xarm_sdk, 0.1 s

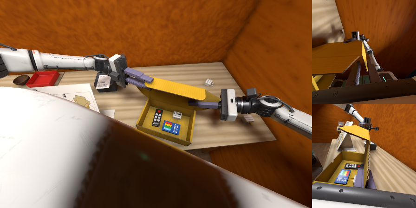R 446 -11 939, -10 94 -34, 99 11 0, 3. L 384 168 1045, -7 -100 1, 9 1 100, 26. Base. Head 24 57. Camera 134 28 1342, 49 22 -84, 41 -91 0
right.set_servo_cartesian([445.5, -11.5, 938.8, -179.5, -70.2, 95.7])
right.set_gripper_position(18)
left.set_servo_cartesian([384.4, 168.0, 1044.6, 89.3, 5.2, -4.2])
left.set_gripper_position(173)
base.move(0.0, 0.0, 0.0)
head.move(24.1, 57.3)

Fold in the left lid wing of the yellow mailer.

right.set_servo_cartesian([445.6, -11.6, 939.1, -179.6, -70.1, 95.7])
right.set_gripper_position(0)
left.set_servo_cartesian([386.3, 194.3, 1044.9, 89.2, 5.9, -4.2])
base.move(-0.3, 0.0, 0.0)
